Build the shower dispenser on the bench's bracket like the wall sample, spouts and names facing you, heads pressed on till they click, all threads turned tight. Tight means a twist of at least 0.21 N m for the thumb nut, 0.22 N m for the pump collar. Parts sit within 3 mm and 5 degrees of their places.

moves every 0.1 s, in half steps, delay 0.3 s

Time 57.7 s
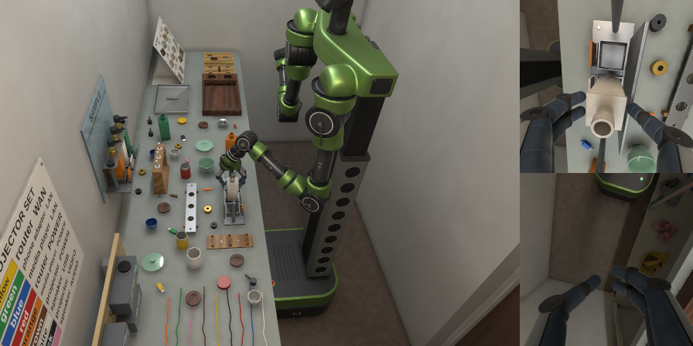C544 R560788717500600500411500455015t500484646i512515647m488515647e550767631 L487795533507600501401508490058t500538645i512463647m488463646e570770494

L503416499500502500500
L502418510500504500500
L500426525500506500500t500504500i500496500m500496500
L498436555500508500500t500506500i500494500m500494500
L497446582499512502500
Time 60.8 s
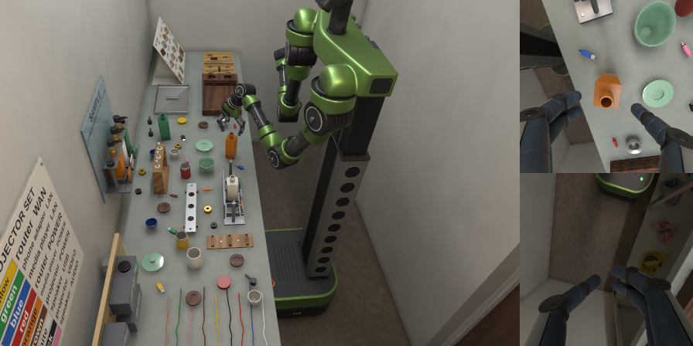C544 R560788717500600500411500455015t500484646i512515647m488515647e550767630 L482784610505600499403505524069t500544645i512457646m488458646e540757538

L503556499
L504544497
L503526499
hold
hold
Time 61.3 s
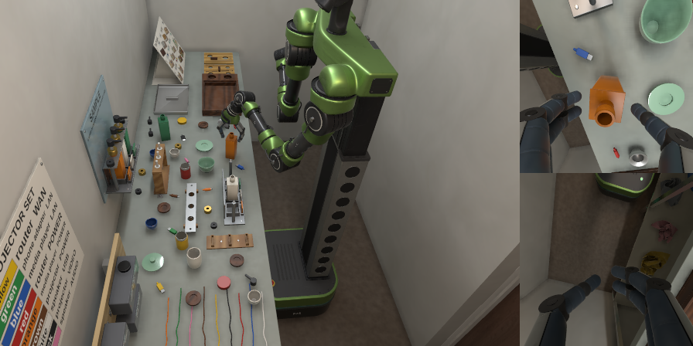C544 R560788717500600500411500455015t500484646i512515647m488515647e550767630 L483795610505600498403505524069t500544645i512457646m488458646e541759535

Lt500496500i500504500m500504500
Lt500488500i500512500m500512500
Lt500488500i500512500m500512500
Lt500488500i500512500m500512500
Lt500495499i500503499m500503499
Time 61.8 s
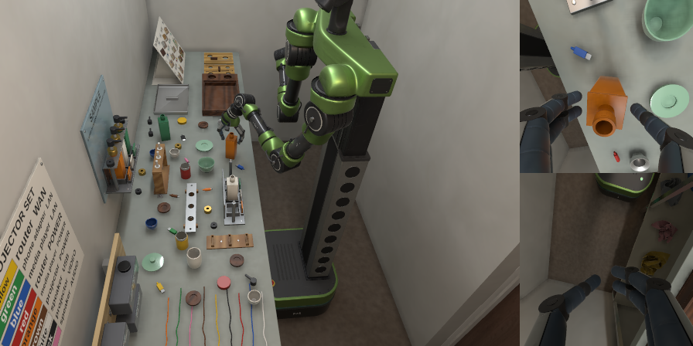C544 R560788717500600500411500455015t500484646i512515647m488515647e550767630 L483796610505600498403505524055t500536646i512464647m488464646e541759535

Lt500485496i500511498m500511498
Lt500473490i500520494m500520494
Lt500468486i500526492m500527492
Lt500469487
Li500528491m500528491
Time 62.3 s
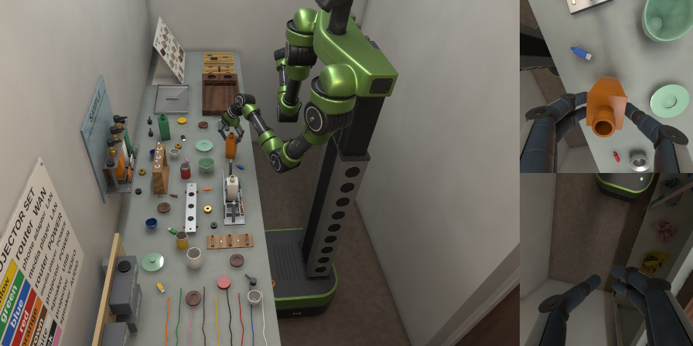C544 R560788717500600500411500455015t500484646i512515647m488515647e550767630 L483797610505600498403505524043t500529645i512470646m488470646e541759535

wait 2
L501474498
L502448496
L501414489504498497500
L502390479508496493500
L498380461511494492500
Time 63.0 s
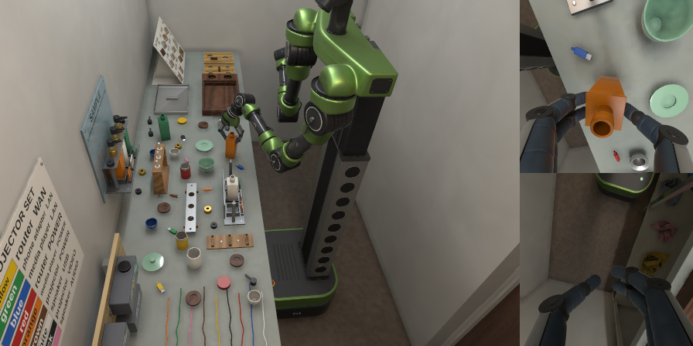C544 R560788717500600500411500455015t500484646i512515647m488515647e550767630 L483794610505600499403505524042t500528644i512470646m488470646e541759535

L495380441509492491500
L485392413506490494500
L476406392500488496500
L467424371496486500500
L462438355493486505500
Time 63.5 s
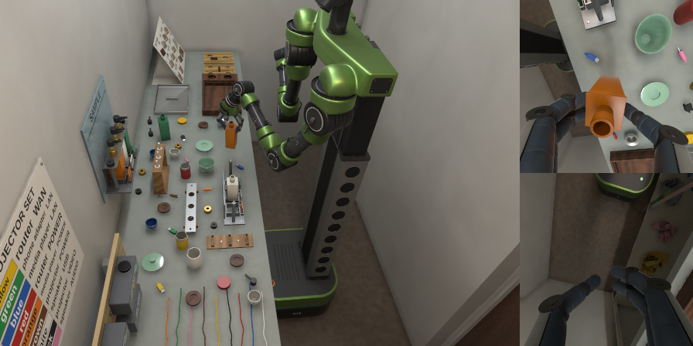C544 R560788717500600500411500455015t500484646i512515647m488515647e550767630 L482772602509599505402508521042t500528644i512470646m488470646e538758535

L462452346491484509500
L466460339491484513500
L475470335490482515500
L483474332490480515500
L490478332491480513500
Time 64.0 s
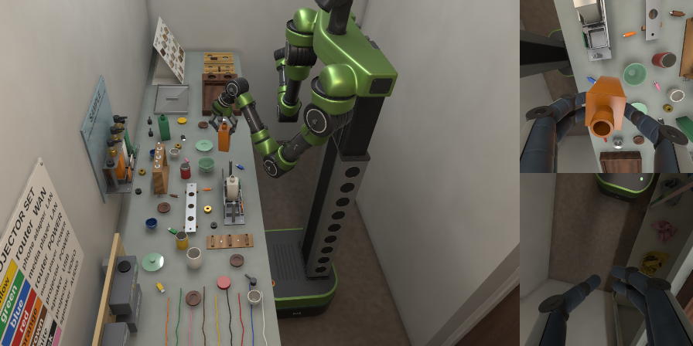C544 R560788717500600500411500455015t500484646i512515647m488515647e550767630 L473759572504600502401504510042t500528644i512470646m488470646e535760526

L497480331490478510500
L504484332488478505500
L512488337487478502500
L524498354489482499500
L536512377494486494500
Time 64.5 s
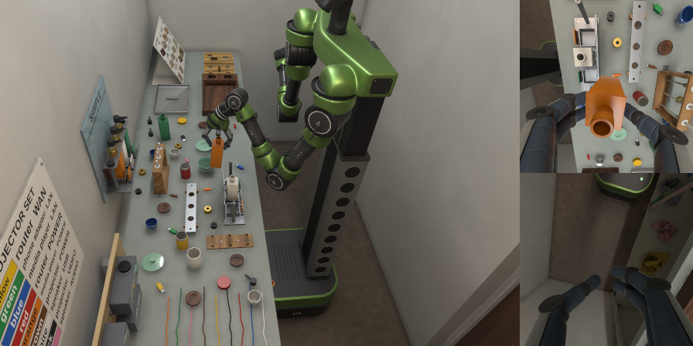C544 R560788717500600500411500455015t500484646i512515647m488515647e550767630 L471755540497600497400497496042t500528644i512470646m488470646e538765514

L554528404498490490500
L567544429504494488500
L576564450508500489500t500471489
L577578466513502489500
L562586481512504490500
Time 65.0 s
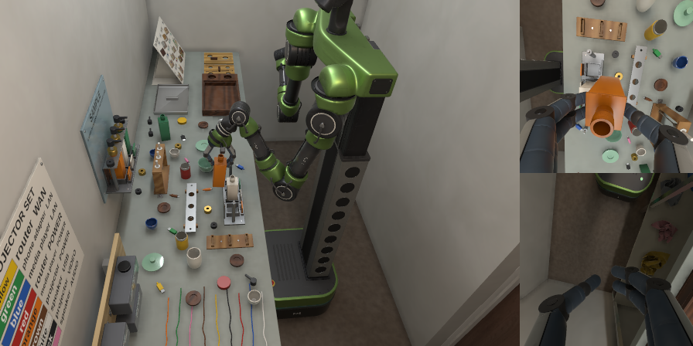C544 R560788717500600500411500455015t500484646i512515647m488515647e550767630 L479759519502600495401502488042t500528644i512470646m488470646e547768504

L541584490
L522582496
L510578498
L504572497
L501560498
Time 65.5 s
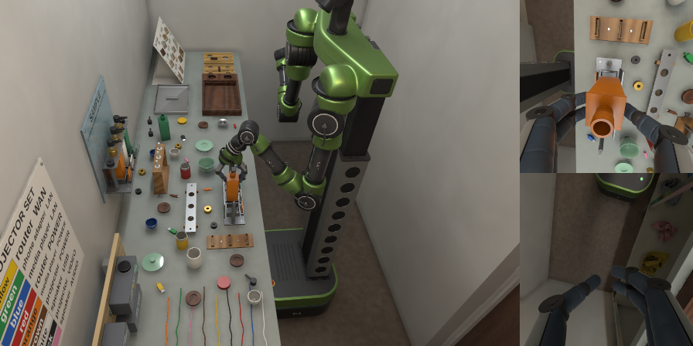C544 R560788717500600500411500455015t500484646i512515647m488515647e550767631 L489776516507600500401507490042t500528644i512470646m488470646e567770496

L502540496
L502524496
hold
hold
L503500499
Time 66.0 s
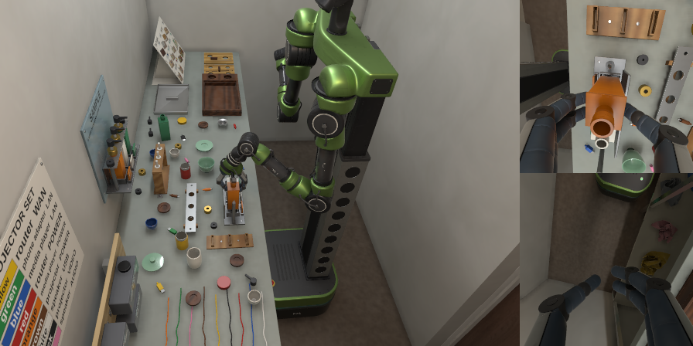C544 R560788717500600500411500455015t500484646i512515647m488515647e550767631 L489785516507600501401507490042t500528644i512470646m488470646e574769494

hold
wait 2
L501512498
L501526498
L503538499
L503540499502500501500
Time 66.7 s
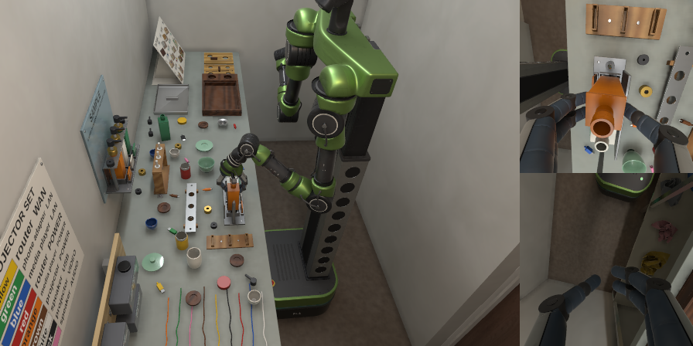C544 R560788717500600500411500455015t500484646i512515647m488515647e550767631 L489786516507600501401507490042t500528644i512470646m488470646e575769494

L503538499
L502532496
L502522496
hold
hold
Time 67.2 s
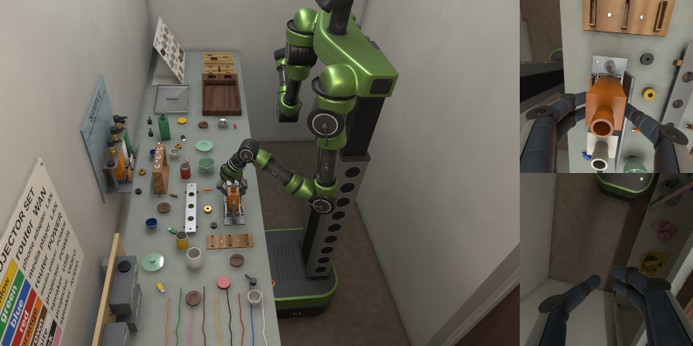C544 R560788717500600500411500455015t500484646i512515647m488515647e550767631 L489794516507600501401507490042t500528644i512470646m488470646e579769493

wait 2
Lt500478493i500521494m500521494
Lt500492499i500507499m500508499
Lt500501500i500499500m500499500
Lt500502500i500498500m500498500
Lt500502500i500497500m500497500
Lt500503500i500496500m500496500
Lt500506500i500496500m500496500
hold
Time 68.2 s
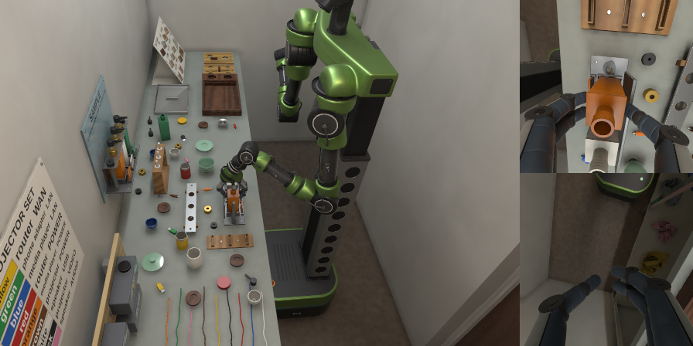C544 R560788717500600500411500455015t500484646i512515647m488515647e550767631 L489795516507600501401507490048t500532645i512467646m488467646e579769492

Lt500504501
hold
R497498496t500496500i500504500m500504500 L501496498
R480496487500496500500t500488500i500512500m500512500 L501476498
R454492476500492500500t500480500i500520500m500520500 L501450498
R420490459500484500500t500477500i500524500m500524500 L499424497500498500500
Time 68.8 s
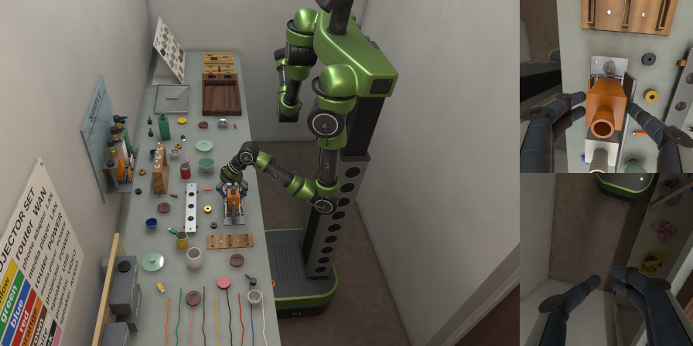C544 R560788717500600500411500455015t500483646i512515647m488515647e550767631 L489795516507600501401507490057t500538645i512464646m488464646e579769492

R390486446500476500500 L498408495500496500500
R368486434500466500500 L486402484499488502500
R357484428497460501500 L471404469499478502500
R351484427499458502500 L446406444498466504500
R349484426499458502500 L423406423495456504500
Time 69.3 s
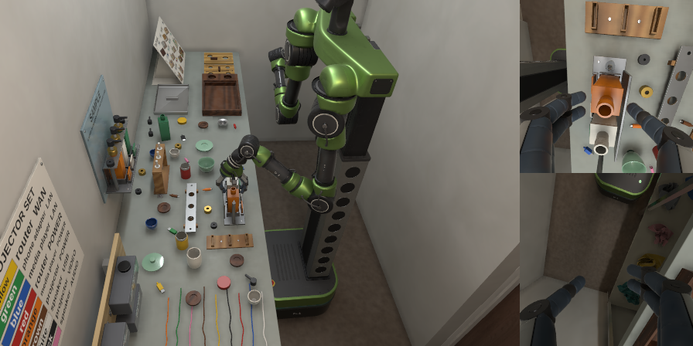C544 R547787711500600500415500447066t500458646i512541647m488541647e547768625 L489783516506600501401507489057t500538646i512463646m488463646e572770495

R347484425501458503500 L403410405495450504500
R347486425498458504500 L395416396497448505500
R347484425498458504500 L394424393497450505500
R347484425499458502500 L401432397497456505500
R350482424501460503500 L419444414497466505500
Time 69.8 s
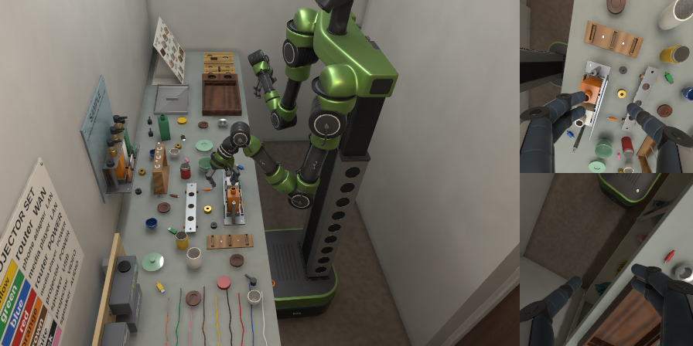C544 R514784696500600500435500424070t500456646i512543647m488543647e544769619 L473763501503600501408503461057t500538646i512463646m488463646e548768499

R350482424501460503500 L439458436497478505500
R350480424499460502500 L463474460498488504500
R350480424497460501500 L482486479
R348478423497460501500
R348478423497460501500
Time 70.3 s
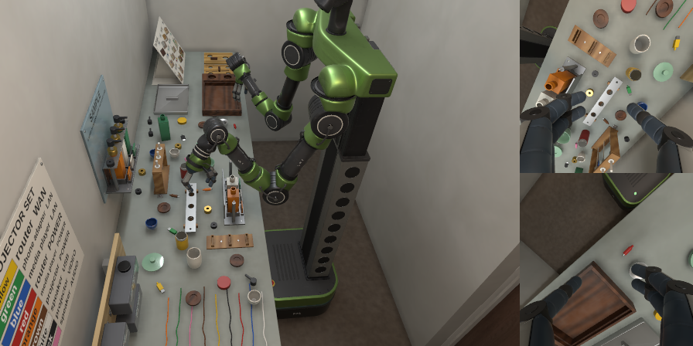C544 R484781682500600501458501409070t500456646i512543647m488543647e536768620 L457753486500600501419501441057t500538646i512463646m488463646e528762497

R349478422496462500500
R349478422496464500500
R349478422494464499500
R348476423494466499500
R350476424496466500500
